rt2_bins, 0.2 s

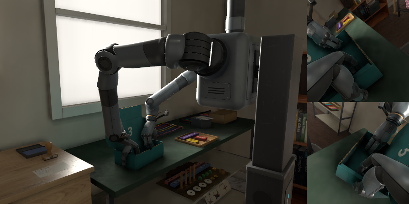R 512 -110 843, -15 -17 -97, -11 98 -15, 5, tips 14 33 122, 24 54 121, 6 55 119, -14 42 53. L 495 92 822, 1 10 -100, -2 100 10, 59, tips 16 -8 123, 27 -85 124, 6 -83 124, -13 -41 65. Base. Camera -290 869 1296, 63 -76 -16, -77 -63 0

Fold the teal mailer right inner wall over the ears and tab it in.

0 128 128 128 128 128 128 254 128 128 128 128 128 128 128 128 128 128 128 128 128 128 128 128 128 128 103 128 128 128 128 128 128 128 128 128 128 128 128 128 128 128
